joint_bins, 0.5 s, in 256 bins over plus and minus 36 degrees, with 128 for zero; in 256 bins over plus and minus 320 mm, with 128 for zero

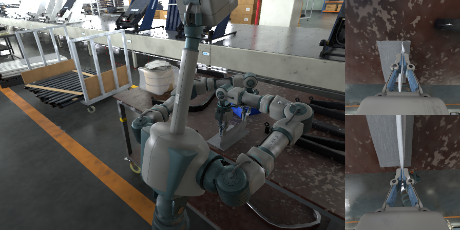R joints 126 12 -90 105 -70 90 -87, 415 47 889, 1 0 -100, 0 -100 0, 2. L joints 118 13 -88 67 99 -99 55, 616 43 889, 0 0 -100, 0 -100 0, 2. Torso joints 159. Base. Camera -382 -488 1522, 58 66 -49, 73 -68 -5

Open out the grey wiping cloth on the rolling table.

120 175 120 169 117 124 121 4 122 87 121 95 127 140 135 10 128 128 128 128
